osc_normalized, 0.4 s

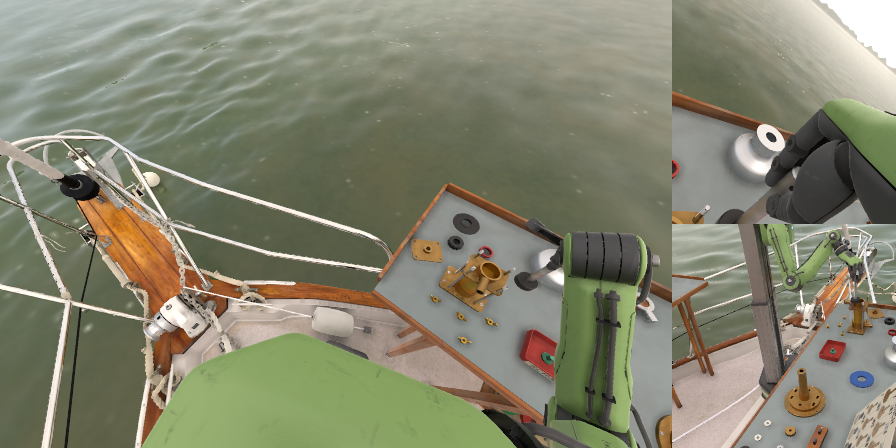R 473 -369 312, 10 -15 -98, 70 -70 18, 7, tips 15 33 124, 24 52 126, 7 58 125, -10 42 57. Base. Camera 116 23 772, 52 19 -83, 34 -94 0

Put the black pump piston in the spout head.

[0.110, 0.310, 0.077, 0.072, -0.009, 0.261, 1.00, 0.000, 0.000, 0.000, 0.000, 0.000, 0.000, 0.000, 0.000, 0.000, -0.007, 0.010, -0.006, 0.000, 0.000, 0.000]
